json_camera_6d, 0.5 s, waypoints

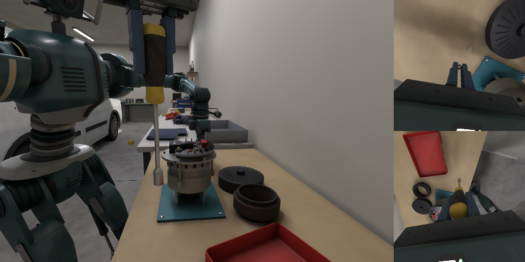R -60 -91 267, -1 98 21, -85 10 -51, 29. L 14 69 782, 0 98 19, 28 18 -94, 9. Base. Camera 327, 0 -98 -19
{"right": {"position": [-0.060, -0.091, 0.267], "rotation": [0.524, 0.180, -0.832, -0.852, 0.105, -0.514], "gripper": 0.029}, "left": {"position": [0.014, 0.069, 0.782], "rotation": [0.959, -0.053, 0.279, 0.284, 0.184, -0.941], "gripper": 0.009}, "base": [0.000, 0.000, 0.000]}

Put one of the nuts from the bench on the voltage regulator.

{"right": {"position": [-0.060, -0.092, 0.267], "rotation": [0.525, 0.180, -0.832, -0.851, 0.105, -0.514], "gripper": 0.000}, "left": {"position": [-0.005, -0.016, 0.692], "rotation": [0.994, 0.023, -0.106, -0.108, 0.193, -0.975], "gripper": 0.000}, "base": [0.000, 0.000, 0.000]}
